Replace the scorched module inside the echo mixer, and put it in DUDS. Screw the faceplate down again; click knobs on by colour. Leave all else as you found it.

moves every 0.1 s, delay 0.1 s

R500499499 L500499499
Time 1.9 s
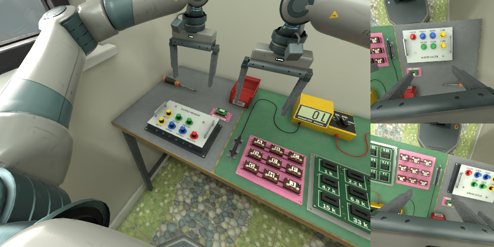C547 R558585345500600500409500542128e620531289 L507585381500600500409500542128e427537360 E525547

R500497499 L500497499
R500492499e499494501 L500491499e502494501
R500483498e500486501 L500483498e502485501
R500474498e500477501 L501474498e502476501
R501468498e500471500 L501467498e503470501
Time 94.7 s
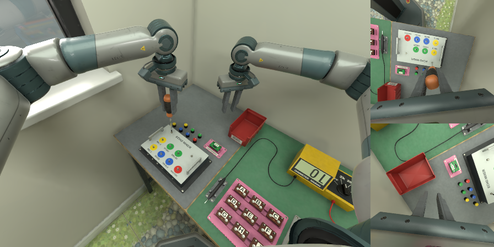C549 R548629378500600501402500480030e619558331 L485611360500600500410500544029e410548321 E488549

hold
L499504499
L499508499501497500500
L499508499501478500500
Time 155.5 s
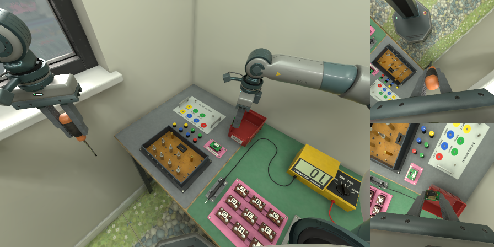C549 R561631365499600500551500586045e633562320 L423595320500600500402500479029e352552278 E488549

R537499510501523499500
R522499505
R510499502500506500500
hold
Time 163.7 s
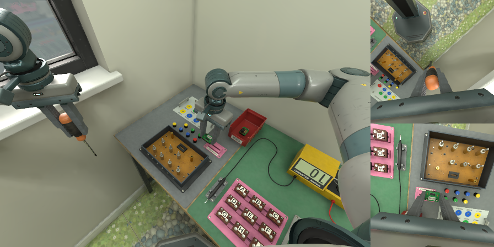C549 R519638346500600500427501568045e603569340 L423595320500600500402500479029e353552279 E488549

R437500497e440505522
R445504498501501501500e445504517
R460514498e460512509
R475523499e475517503
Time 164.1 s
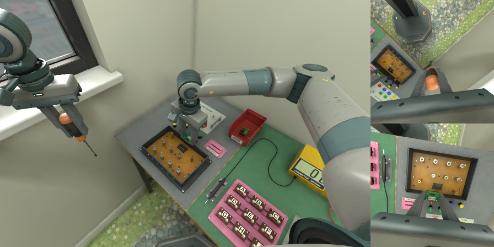C549 R500640346500600500427500569045e585571346 L423595320500600500402500479029e353552278 E488549

R488527499e489518499
R496525499
R500516499
hold
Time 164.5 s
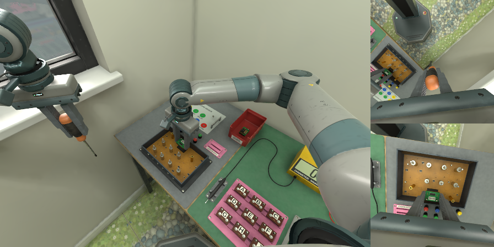C549 R497648346500600500428500569045e582576346 L423595320500600500402500479029e353552278 E488549

hold
hold
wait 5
R501501499
R501504499500499500500
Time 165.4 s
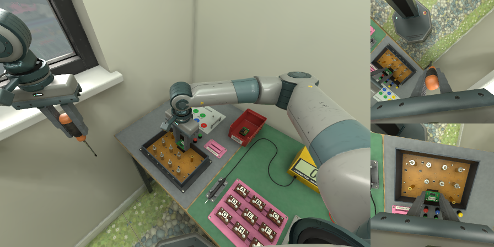C549 R497649346500600500428500569045e582576345 L423595320500600500402500479029e353552278 E488549

R501506499
R500507499
R500508499
R500510499
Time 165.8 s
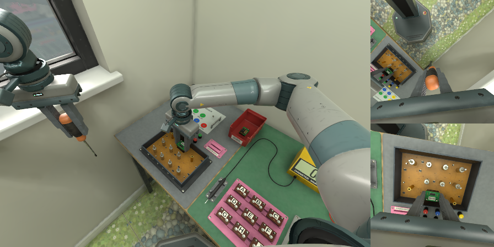C549 R497651346500600500427500568045e582578345 L423595320500600500402500479029e353552278 E488549

R501511499
R502514499
R502517499
R502518499
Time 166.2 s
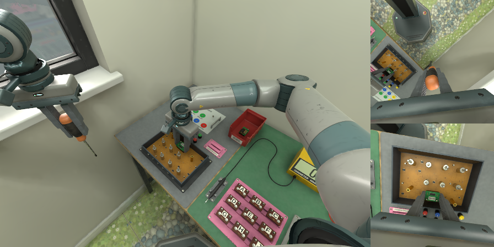C549 R497653346499600501427499568045e582579346 L423596320500600500402500479029e353552279 E488549

R502519499499500499500
R502514499
R502510499
R502506499
R502501499
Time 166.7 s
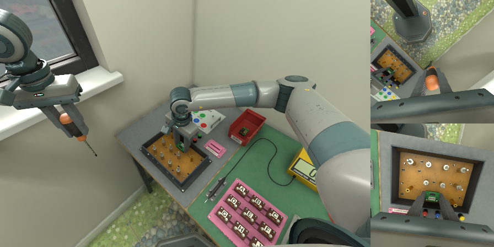C549 R497653347499600501427499568045e582579346 L423596321500600500402500479029e353552279 E488549

R502497499
R502496499
hold
hold
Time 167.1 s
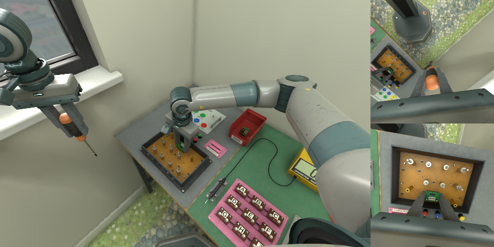C549 R497653345500600500427499568045e582579345 L423595320500600500402500479029e353552278 E488549

hold
hold
R501497499500500500515
R501498499
hold
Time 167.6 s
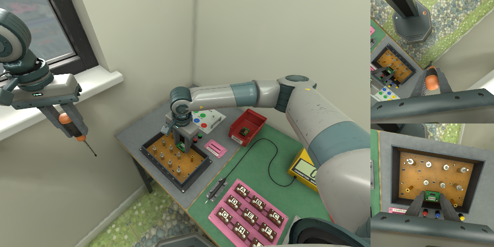C549 R497653346500600501427499568060e582578345 L423595320500600500402500479029e353552278 E488549

R501500499
R501493499
R501484499
R502472501
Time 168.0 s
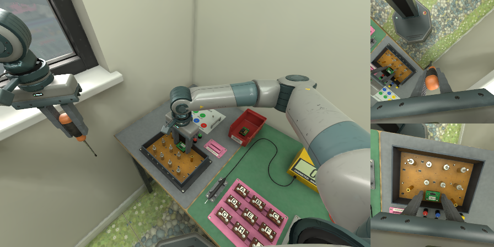C549 R497652346500600500427500568060e582578345 L423595320500600500402500479029e353552278 E488549

R506465504500500499470
R516468513
R527477522
R539487533
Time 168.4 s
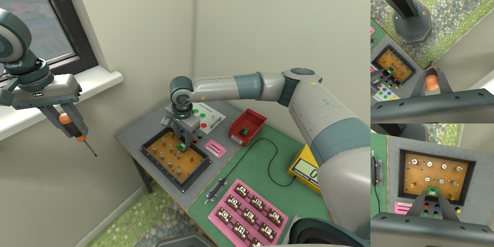C549 R500642348500600501427500568030e586571346 L423595320500600500402500479029e353552278 E488549

R546494540
R551496544
R552497546
R553497546
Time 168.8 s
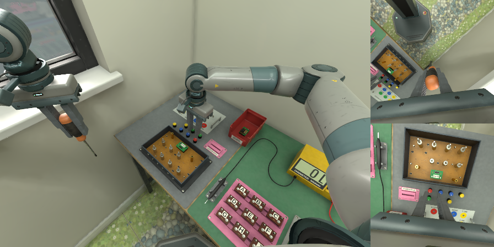C549 R514640361500600500427500568030e598569342 L423595320500600500402500479029e353552278 E488549

R553498546
R553498546
R551499544500500500500
R544505538
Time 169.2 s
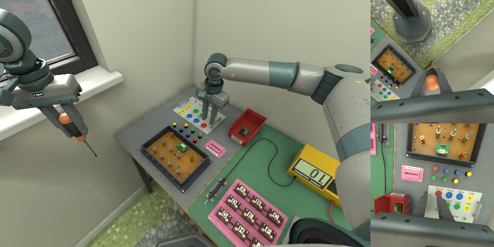C549 R531639376500600500427500568030e608567338 L423595320500600500402500479029e353552278 E488549

R535512530
R523518519
R512520510e500506499
R505514504
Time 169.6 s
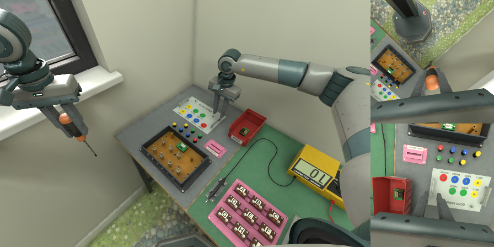C549 R541643386500600499427501568030e610568336 L423595320500600500402500479029e353552278 E488549

hold
R500502499
hold
hold
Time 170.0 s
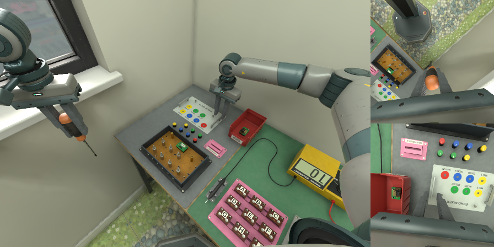C549 R542646387500600500427500568030e610568336 L423595320500600500402500479029e353551278 E488549

hold
R500499499
hold
R499499499
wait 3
R500503498
R500508498
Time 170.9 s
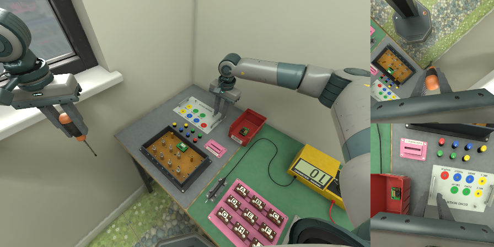C549 R542647387500600500427500568030e610568336 L423595320500600500402500479029e353552278 E488549

R500515498
R500519498
R500519498501500501500
R500515499
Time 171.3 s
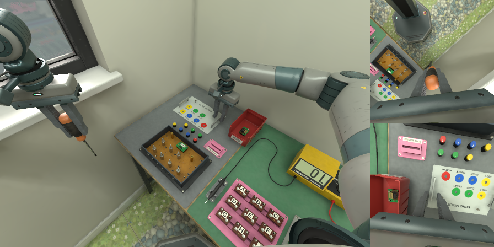C549 R542652386500600500427500568030e610571336 L423595320500600500402500479029e353552278 E488549

R500509499
R500504499
hold
hold
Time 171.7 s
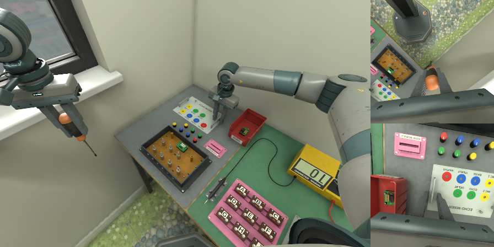C549 R542655386500600500427499568030e610572336 L423595320500600500402500479029e353552278 E488549

R500499499500500500470
hold
hold
hold
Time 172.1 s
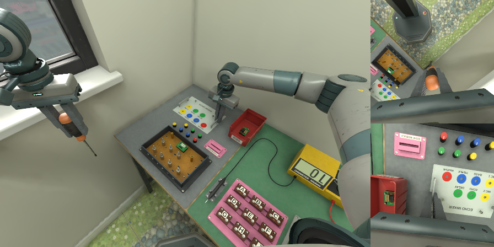C549 R542655386500600500427500568006e610572336 L423595320500600500402500479029e353552278 E488549

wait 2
R500497499
R500493499
R500488499501500501500
R500481500
R500471499
R499457499
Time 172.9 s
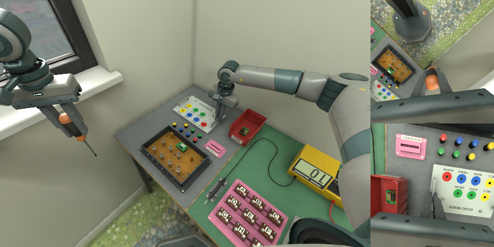C549 R542651386500600501427499568006e611570336 L423595320500600500402500479029e353551278 E488549

R495450495
R489452489
R480463477
R469477466
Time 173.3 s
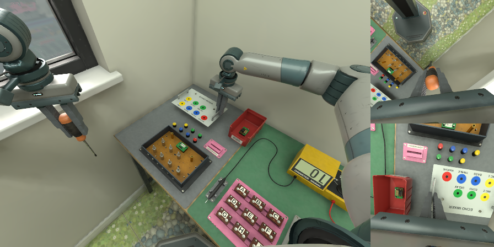C549 R540637384500600501427499568006e611564336 L423595320500600500402500479029e353551278 E488549

R460487457
R455495452
R453498449e478502511
R454499448
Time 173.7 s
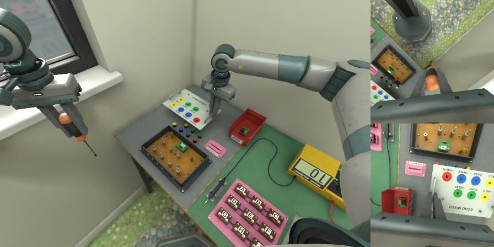C549 R528633371500600501427499568006e606564339 L423595320500600500402500479029e353551278 E488549

R457498446
R463498442
R473499438
R485499435
